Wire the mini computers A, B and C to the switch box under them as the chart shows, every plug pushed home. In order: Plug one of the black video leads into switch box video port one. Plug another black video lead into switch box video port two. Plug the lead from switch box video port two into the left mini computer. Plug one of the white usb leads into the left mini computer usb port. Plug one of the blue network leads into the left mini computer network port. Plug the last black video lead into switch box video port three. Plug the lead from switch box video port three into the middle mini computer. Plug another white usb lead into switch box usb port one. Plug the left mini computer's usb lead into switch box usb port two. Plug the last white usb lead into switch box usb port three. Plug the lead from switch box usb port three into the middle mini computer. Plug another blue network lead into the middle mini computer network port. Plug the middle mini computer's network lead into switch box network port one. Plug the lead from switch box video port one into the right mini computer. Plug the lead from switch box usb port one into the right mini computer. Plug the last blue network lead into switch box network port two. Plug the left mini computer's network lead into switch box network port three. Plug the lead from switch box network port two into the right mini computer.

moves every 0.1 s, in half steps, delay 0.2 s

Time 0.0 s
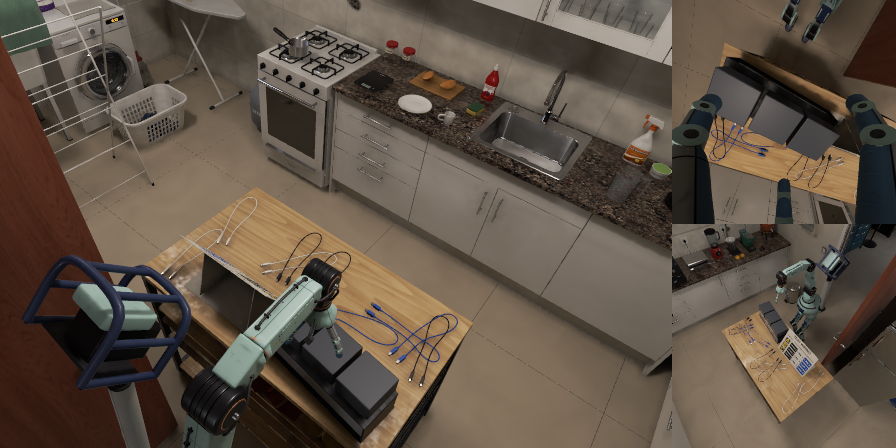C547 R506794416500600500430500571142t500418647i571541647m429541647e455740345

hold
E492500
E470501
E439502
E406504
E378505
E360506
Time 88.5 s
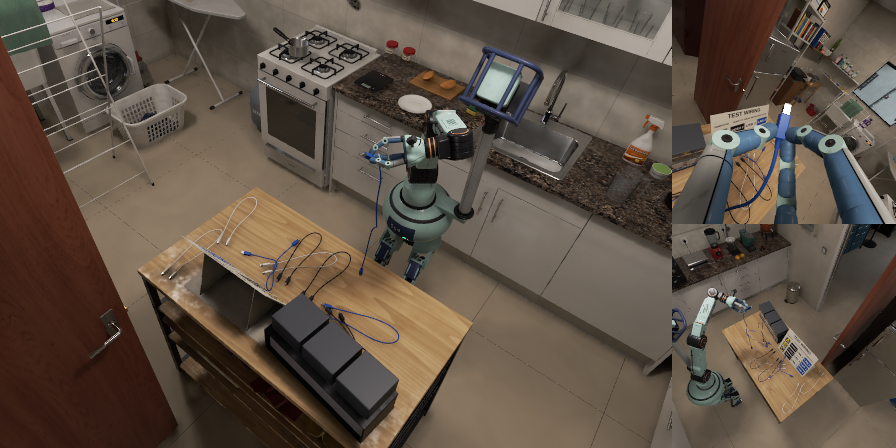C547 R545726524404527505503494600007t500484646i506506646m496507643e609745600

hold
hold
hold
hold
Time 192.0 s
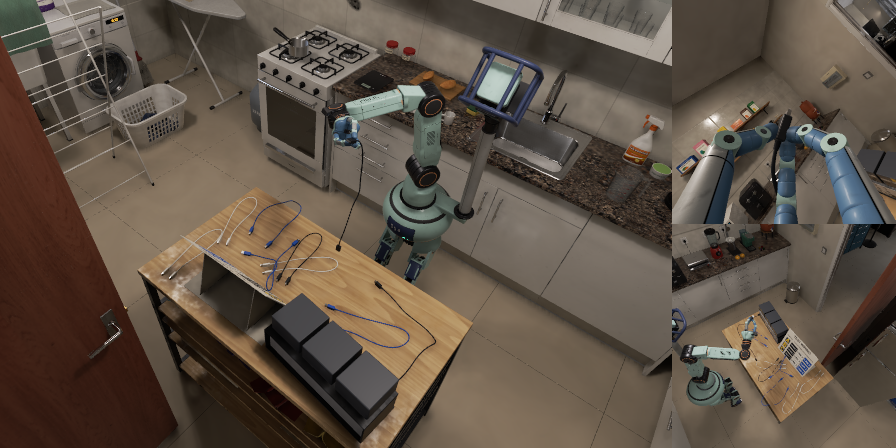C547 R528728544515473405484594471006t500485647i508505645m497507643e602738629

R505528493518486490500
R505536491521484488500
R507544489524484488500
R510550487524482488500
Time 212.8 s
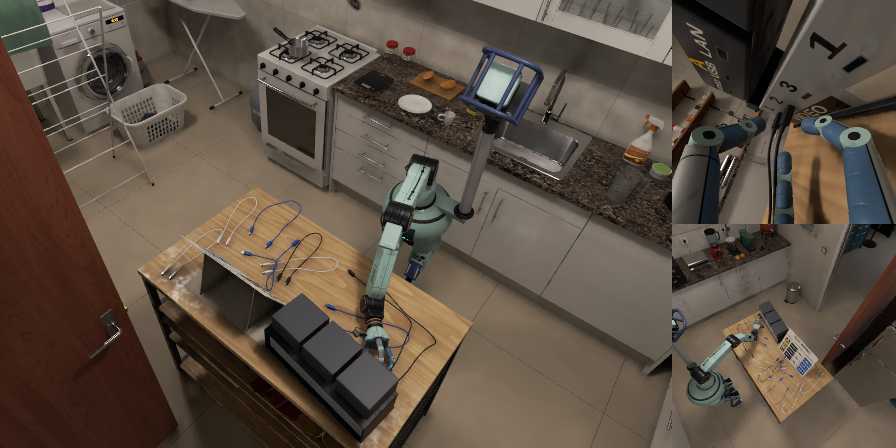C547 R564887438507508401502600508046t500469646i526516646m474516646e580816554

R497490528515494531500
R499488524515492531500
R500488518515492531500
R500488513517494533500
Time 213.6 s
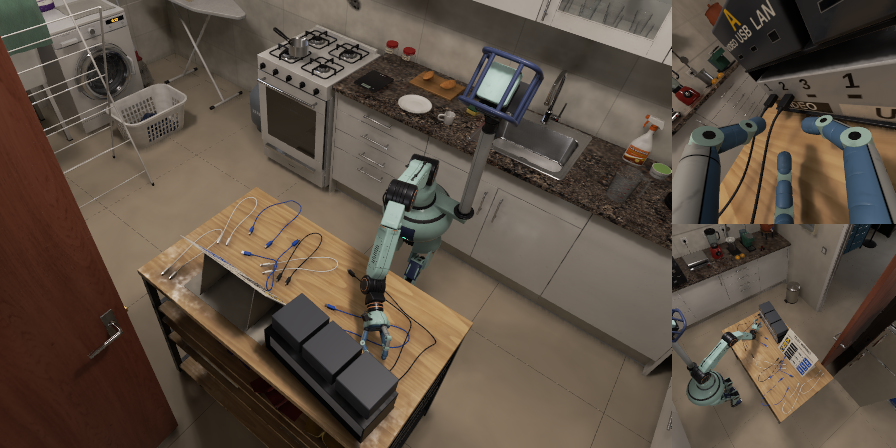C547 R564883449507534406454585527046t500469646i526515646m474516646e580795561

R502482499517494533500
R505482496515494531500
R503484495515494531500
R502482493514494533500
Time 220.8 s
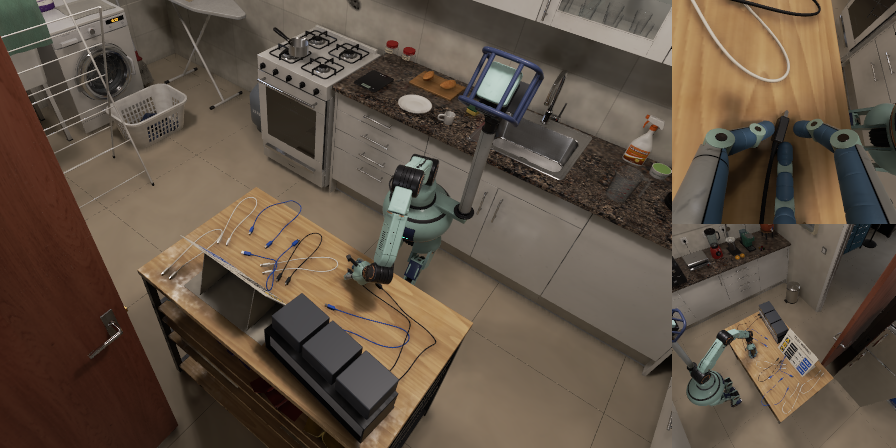C547 R546895549470574560589500545022t500479646i518510647m488508645e584783565

R498514504t500499500i495497500m494501503
Rt500499500i495498500
R498512504i495497500
Ri495497500m491501503
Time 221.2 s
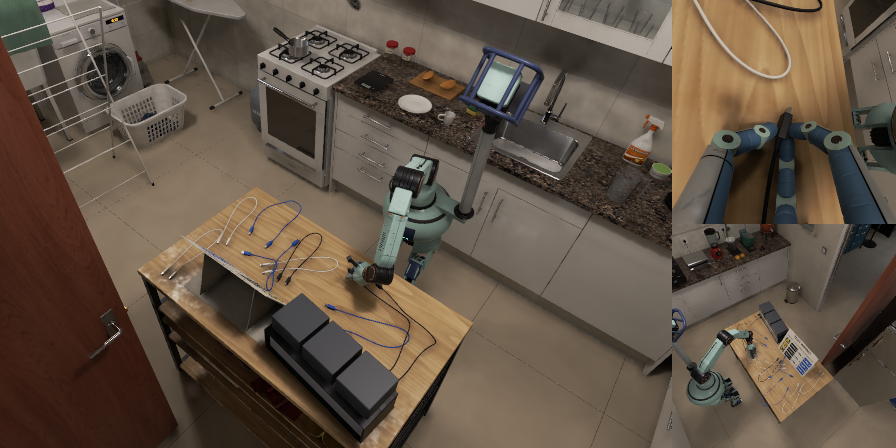C547 R546896549470574560589500545011t500483647i513507647m495507644e584784565

Rt500506497i492495495m500496499
Rt500516493i482489487m511490492
Rt500524487i473484477m519485484
Rt500524486i473485477m519484483
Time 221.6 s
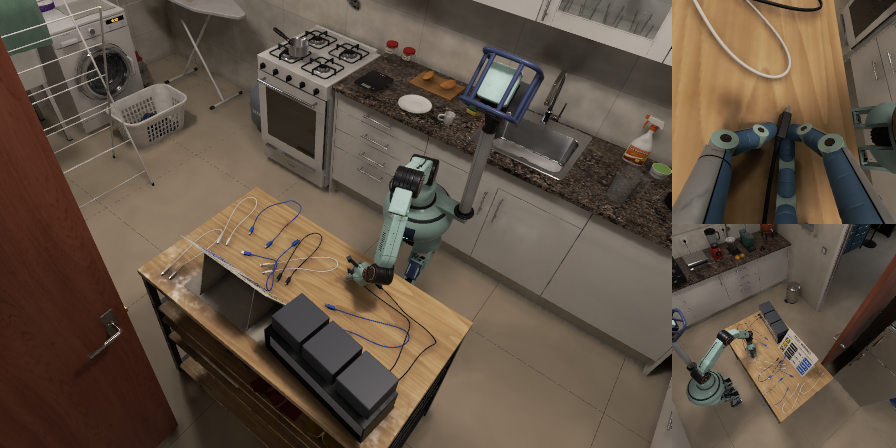C547 R546897549470574560590500545008t500482647i509505647m496507643e584784565

R500510503t500524486i473485477
R500508503
R500500503
R500488503
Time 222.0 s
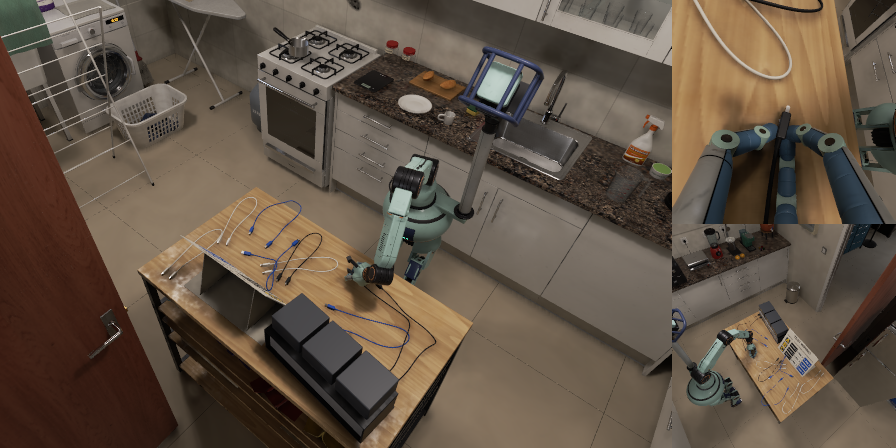C547 R546897549470574560589501545005t500484646i508504646m498506642e584784565

R500466503t500523487i474486478m518485484
R501456502t500517492i480489486m512488491
R500472500m512489491
R500492500i481490486
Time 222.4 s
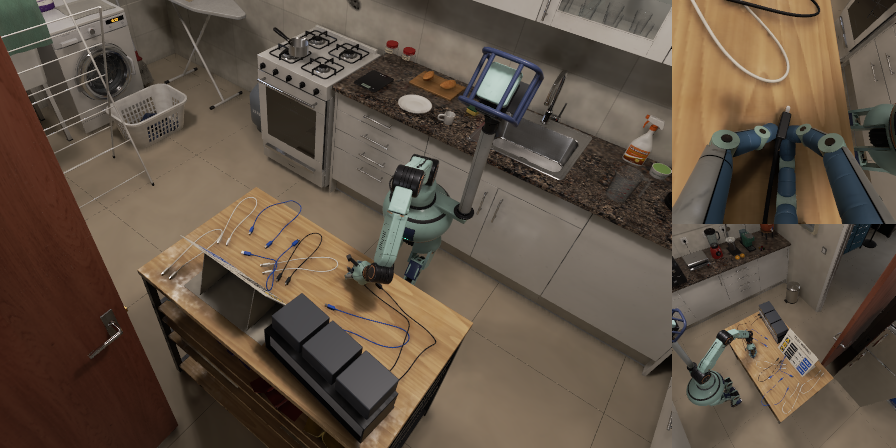C547 R546894549470574560589500545005t500484646i508504646m498506642e584782566

Rt500517491i480489485
hold
R500494500
R500472497497500503500
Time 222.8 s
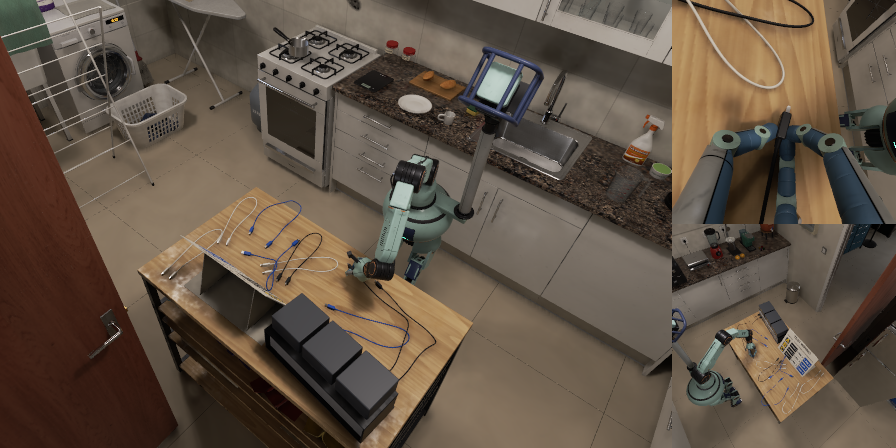C547 R546890549470574560589500545005t500484646i508505646m497506643e585780567

R503444495490500503500
R508418491484496503500
R510406484480492504500
R515408475474490503500
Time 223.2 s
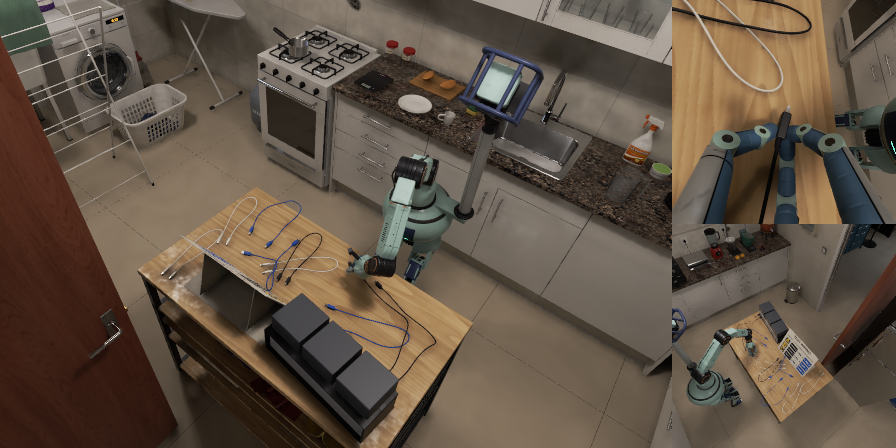C547 R546884548469576557589503545005t500484646i508505646m497506643e586774570

R519414466468486503500
R520426461467482501500
R520442461469480500500
R521450457470480498500
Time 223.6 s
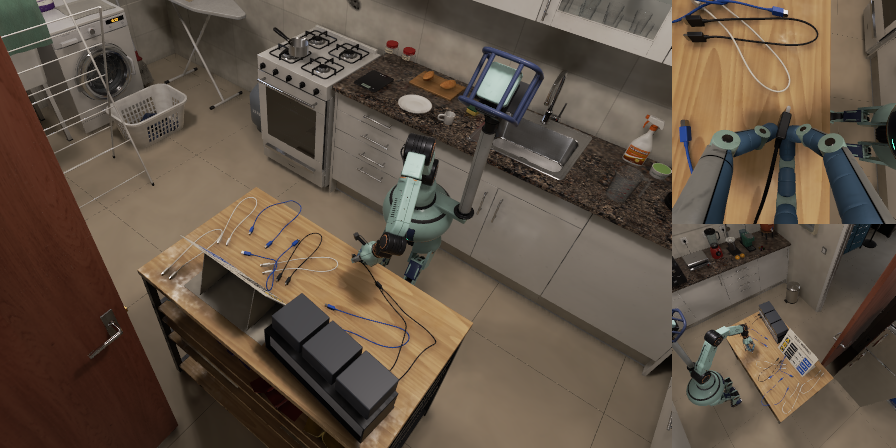C547 R549864542463584539585514550005t500484646i508504646m497506643e593758584

R523456455470478498500t500518490i479488484m513488489
R522464454470478498500t500517491i480488485m512488490
R522470454470478498500m513488490
R522472451470476498500t500518490
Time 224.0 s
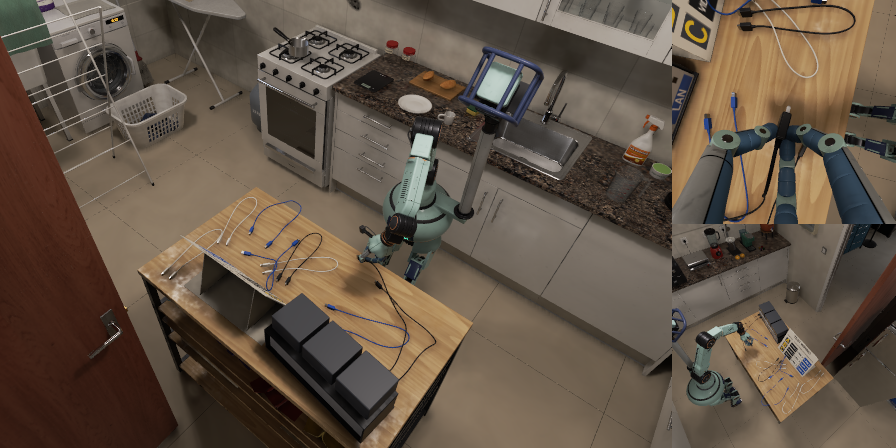C547 R553853532460591513577526558005t500484646i508504646m497506643e599749595

R524476450470476498500t500520489i477487482m515487487
R524480447472476497500t500522487i474485478m518485484
R524482444472476497500t500524486i473484477m519484483
R524486441470474498500
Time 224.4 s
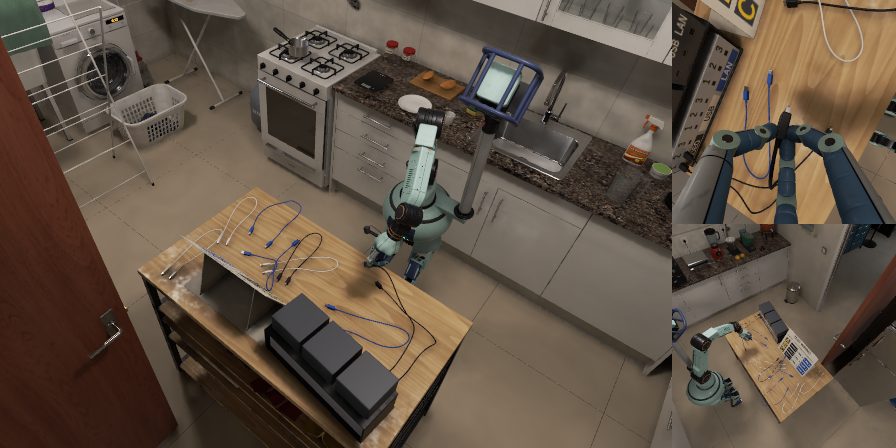C547 R558848521461591486567539564005t500484646i508504646m498506643e602745602

R524490441470474498500t500523486
R525494439470474498500
R525496436470474498500
R525500433473474499500
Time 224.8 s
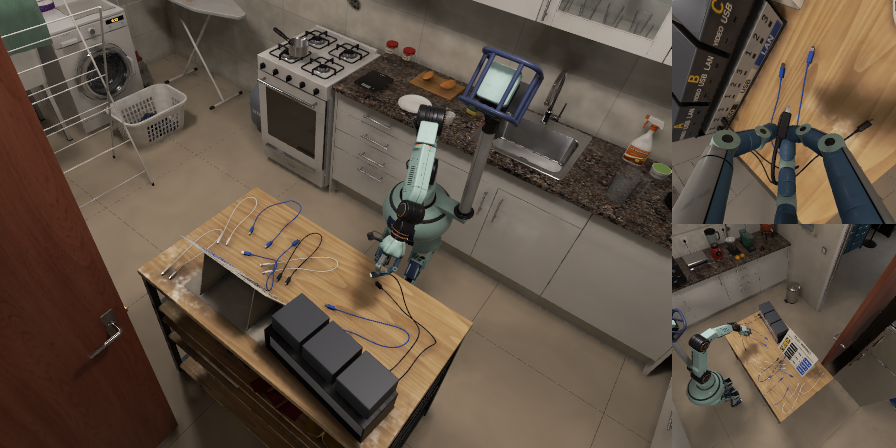C547 R564844508467586460555552565005t500484646i508504646m498506642e602744604

R524502431472476500500
R524506429469476500500
R524510429470476498500
R525514426470476498500
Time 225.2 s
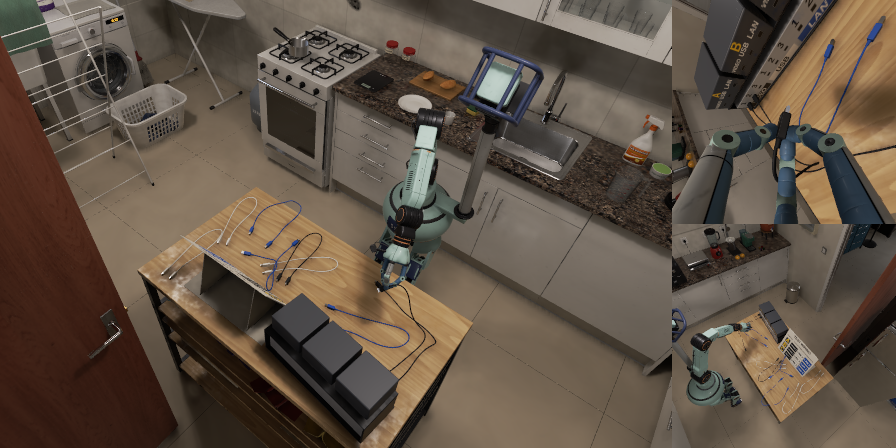C547 R570844492477575438544565562005t500485646i508504646m498506642e601746600

R523516424469476500500i472485476m519484483
R521518421467478501500
R519522422467478501500
R518526421467480501500
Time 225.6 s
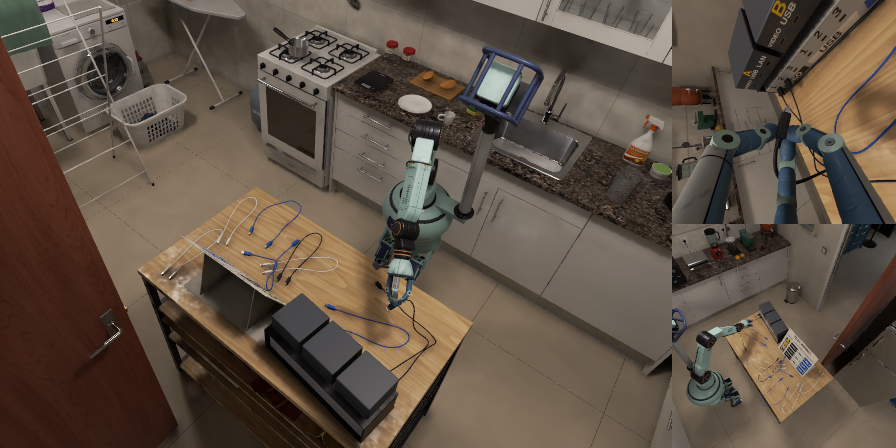C547 R576846475490559420534577554005t500485646i508504646m498506642e598752591

R515528421467482501500
R513532417464482501500
R508536418463484502500
R505542418464486503500
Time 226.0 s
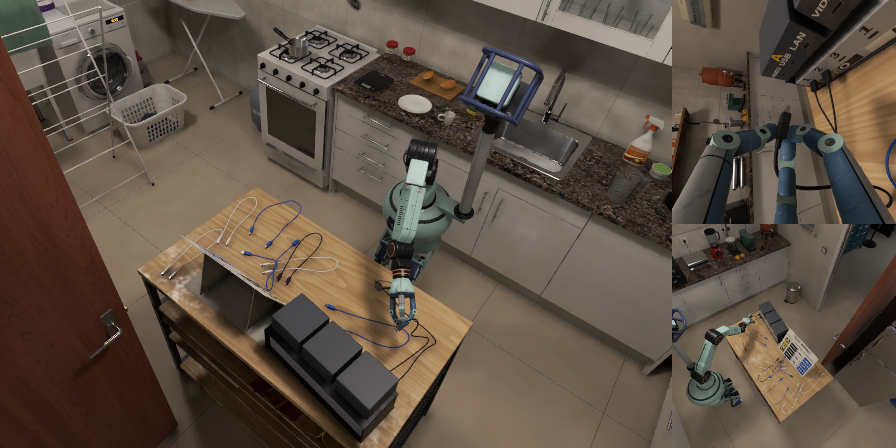C547 R580850458503539408526589538005t500485646i508504646m498506642e594765576

R500546418465490505500
R492548424468494505500
R485546435474496503500
R480538454483500504500
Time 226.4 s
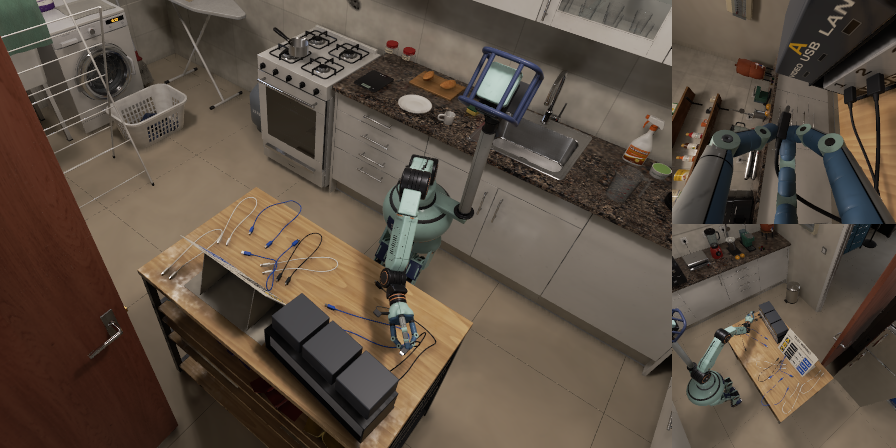C547 R582857439512515402521596517005t500485646i508504646m498506642e590787561

R483530470490502503500
R490516488
Rt500520489i476486481m515486487
Rt500516491i480488485m512488490
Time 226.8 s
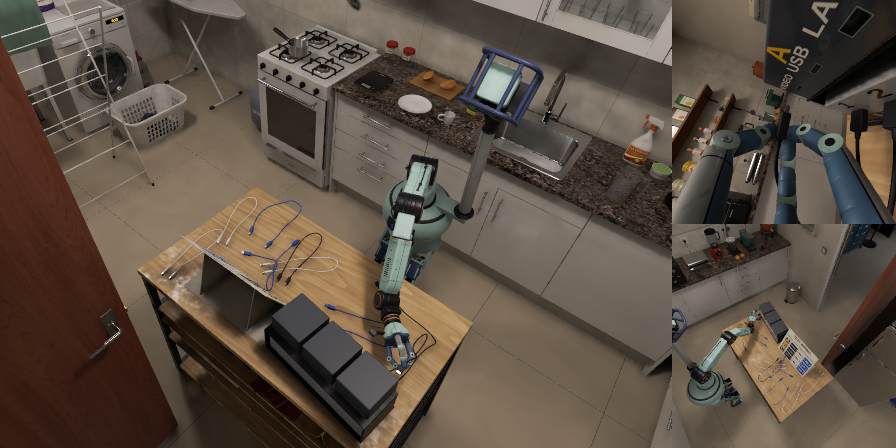C547 R579864428514501401518598504005t500485646i508504646m498506642e588806554

R500502500
hold
hold
R492502491499500496500
R484506480501502492500
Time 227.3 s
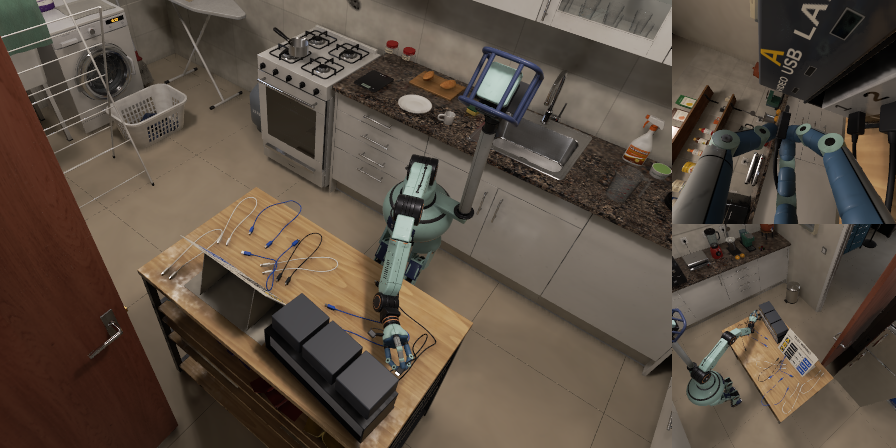C547 R578865428513501401518598503005t500484646i508504646m498506642e587807553

R481508477501502492500
R486502483
R490502490
R492498494
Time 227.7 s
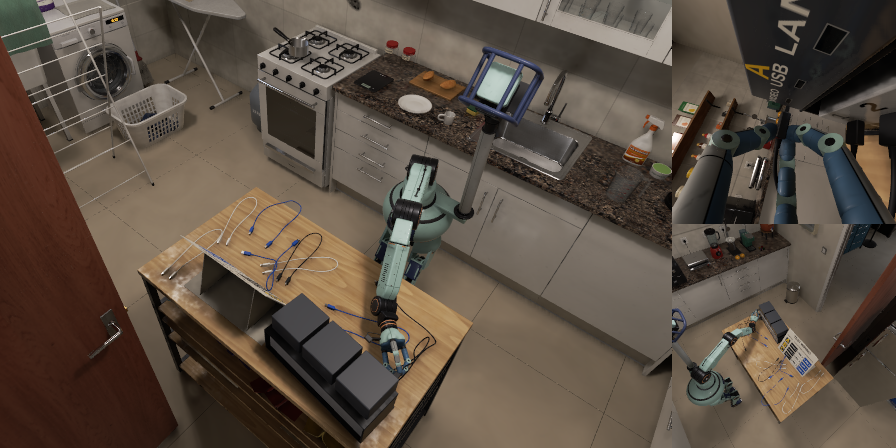C547 R575866424513500401523597503005t500484646i508504646m498506642e587812552

R493500495
R493502495
Rt500518491
Rt500520489i476487481m515486487
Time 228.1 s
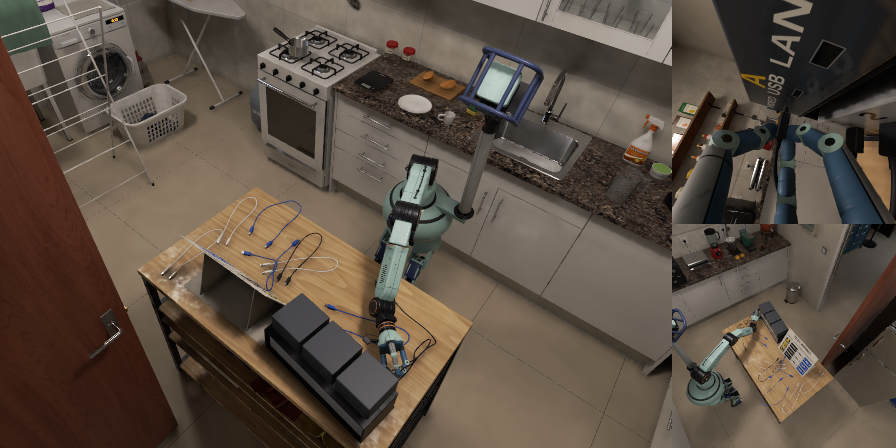C547 R574866422513500401523597503005t500484646i508504646m498506642e586814552

R497500497t500522487i474485478m518485484
Rt500524486i472484476m519484482
Rm519484483
R493500495
R492498494
R491498492
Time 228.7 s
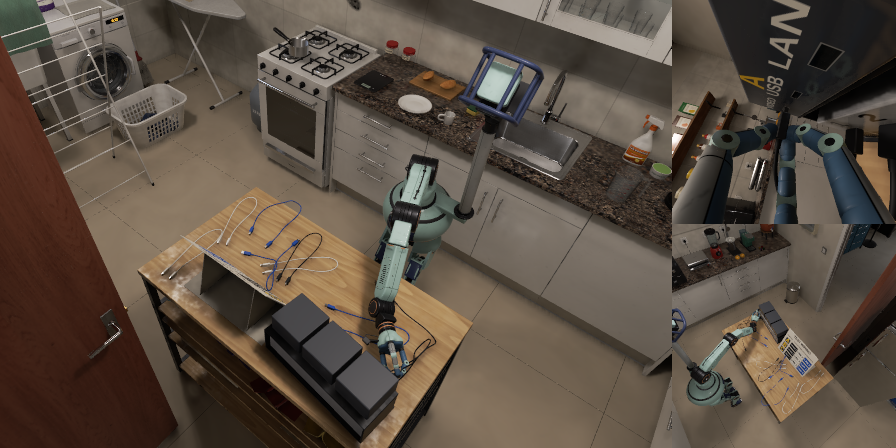C547 R574866422513500401522597503005t500484646i508504646m498506642e586815552

R488500489
R489502486i473484477
R489500486
R490502488
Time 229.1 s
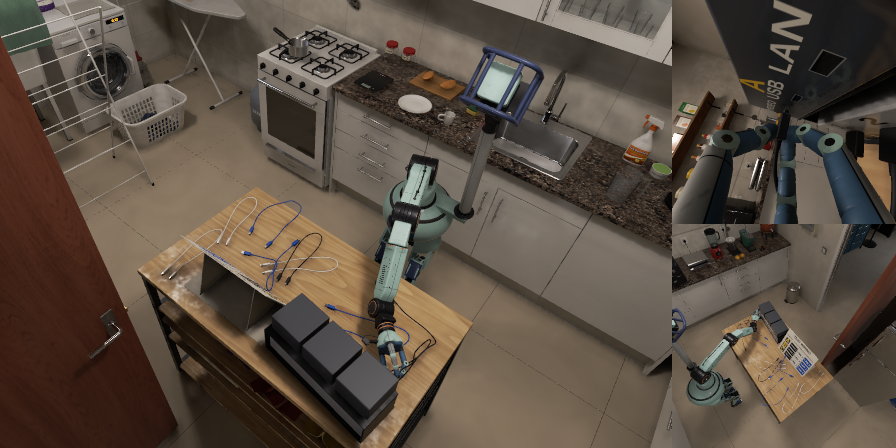C547 R573866422513500401522597503004t500485646i507504646m498506642e586816552

hold
hold
R493500495t500522487i474485478m518486484
R495500497t500511493i487492488m507492493
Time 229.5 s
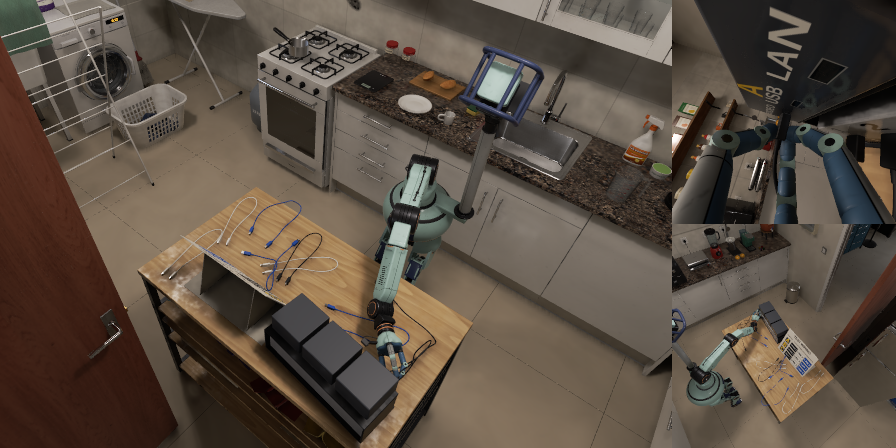C547 R573866421513500401522597503004t500485646i507504646m498506642e586817552

R497500497t500495499i507504498m488503502
R500500500t500485501i519510501m477510504
R500500503t500484502i519510502m477510505
R503500503m483507503
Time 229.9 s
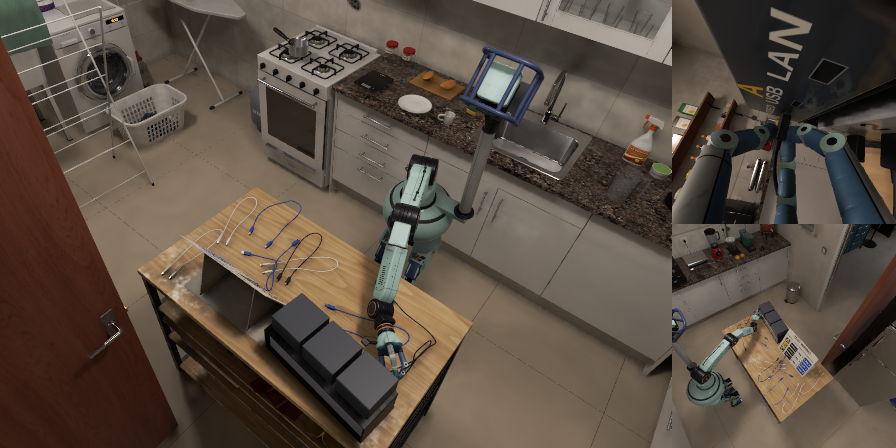C547 R573866421512500401522597503007t500483645i508505644m496507642e586817552

R505500506t500497500m490503501
R505498512m494501501
R502496524t500501500
R499494537501500502500
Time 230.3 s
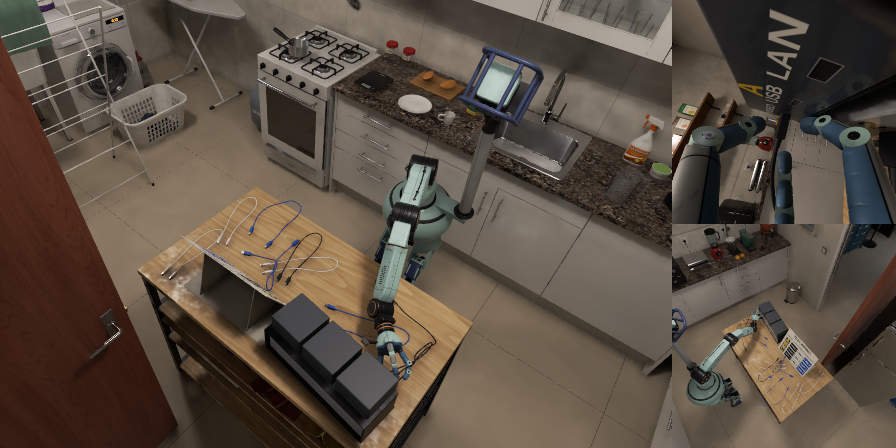C547 R573866421512500401523597503046t500468647i526515646m473516646e586816552

R499494537503498510500
R499494534504496520500m500499500
R498496535504496527500
R497494534505494535500m501499499
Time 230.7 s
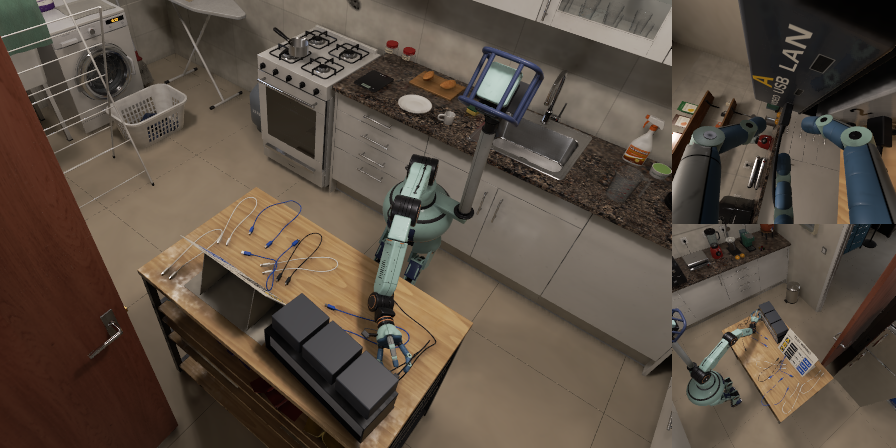C547 R573865428513502401519598504048t500469647i527515646m470517647e585808554

R495490532506494536500m502500499
R497490528507494533500m502500500
R501490523505494535500m502500500
R500490518506494536500
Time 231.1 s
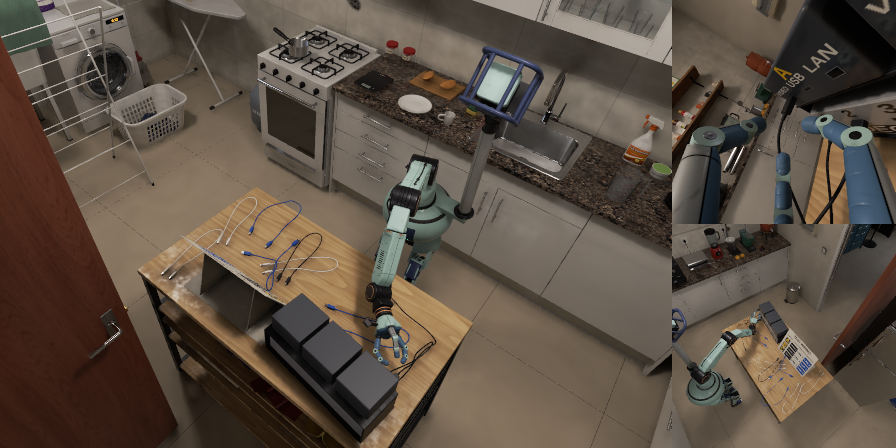C547 R572863436515509402495600508047t500469647i527515646m471516646e583798558

R500486516506494536500
R500486513507494533500
R501486507508494535500
R501484504506494536500
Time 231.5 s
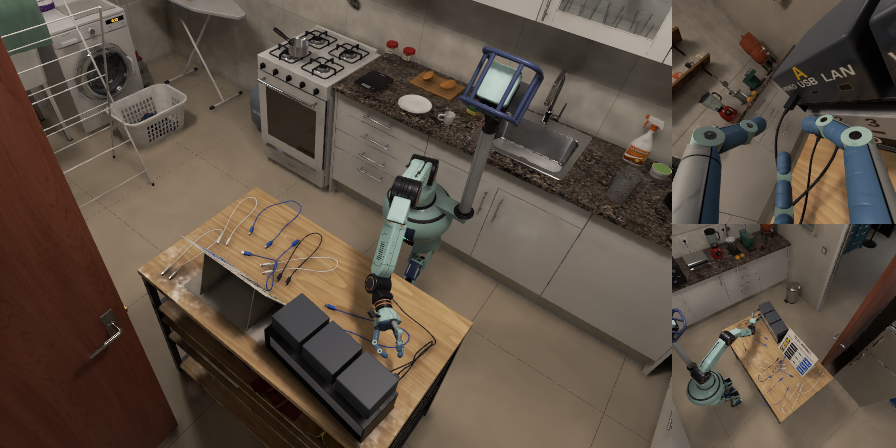C547 R572861440516517403469594511046t500469647i527515646m473516646e583791561

R503484503506494536500
R504484499505496535500
R505482496505496535500
R505482496507494533500
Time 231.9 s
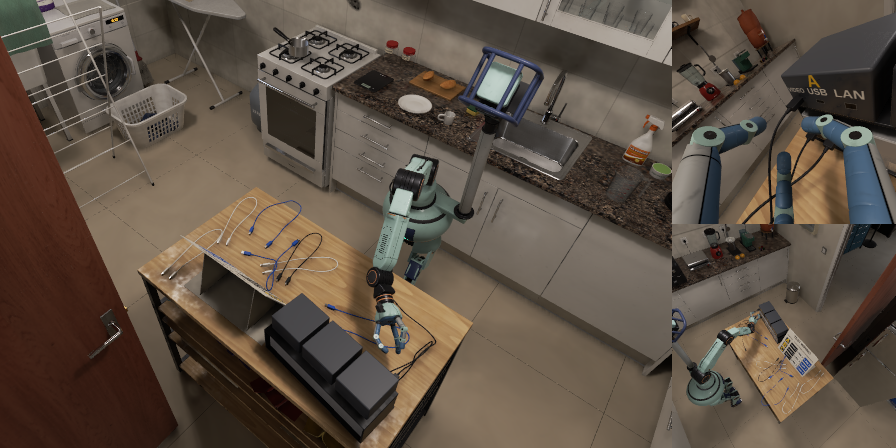C547 R572858442515524404447584513046t500469647i527515646m473516646e585785564

R503482495507494533500
R504482492505496535500
R505484491505496535500
R505482491507494533500
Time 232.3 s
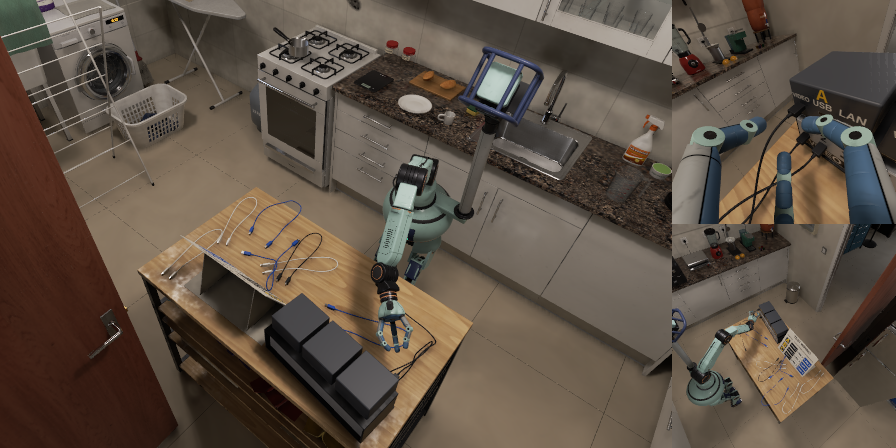C547 R573854441512533406424564513046t500469647i527515646m473516646e587781565

R505482491506496529500
R505488493505498525500
R505494496501498514500
R502496499
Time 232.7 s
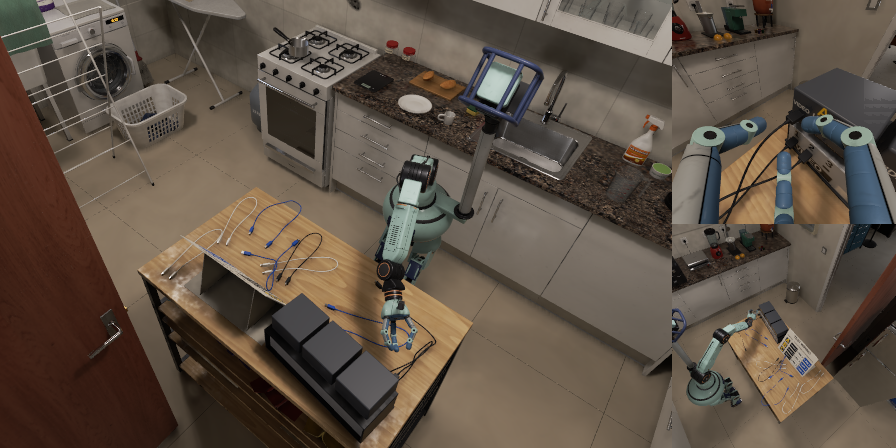C547 R574851439506539408411543512046t500469647i527515646m473516646e590778566

hold
hold
hold
B500496500
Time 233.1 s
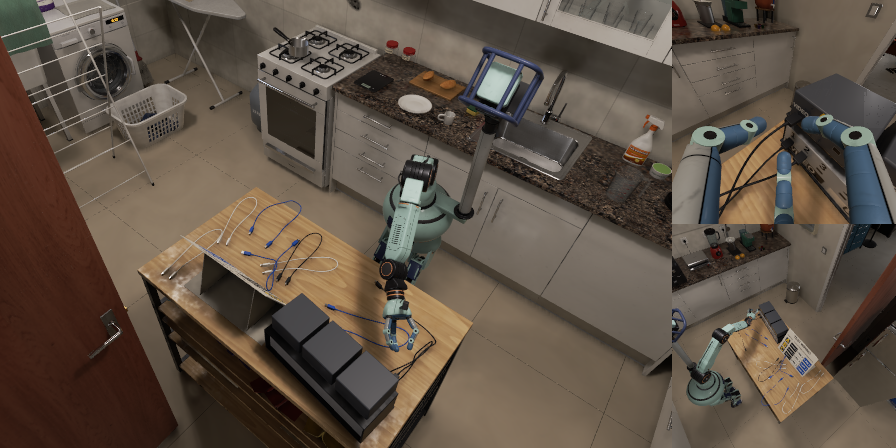C547 R574850438505540408408537512046t500469647i527515646m473516646e591777566

B501488500
B502479499
R495498504500500500500 B503473499
B503471499
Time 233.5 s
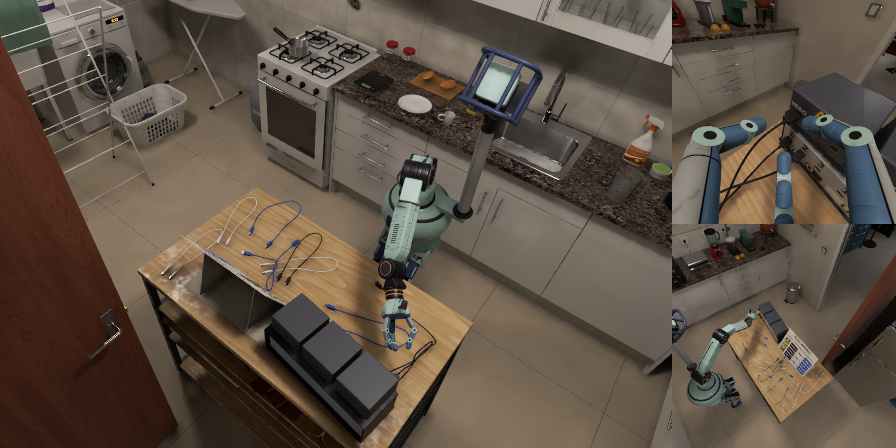C547 R572850440504540408408537512046t500469647i527515646m473516646e589777568

B503471499
R502502499 B502475499
B502481500
B501489500
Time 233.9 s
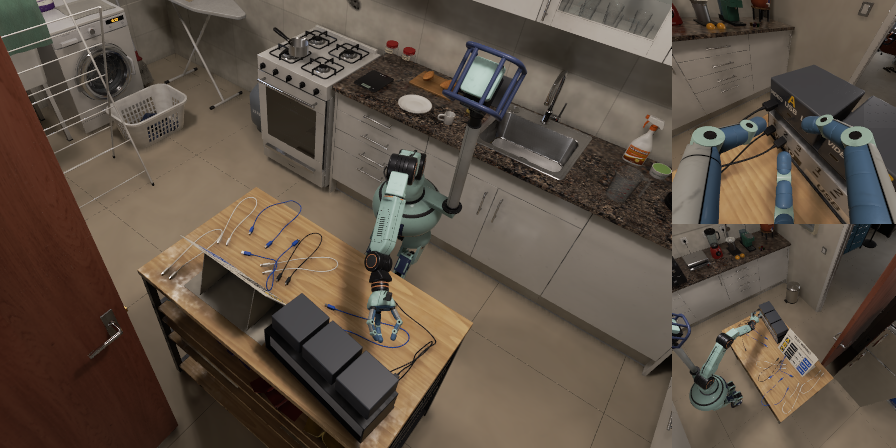C547 R561850447504540408408537512046t500469647i527515646m473516646e579777574

hold
hold
hold
hold
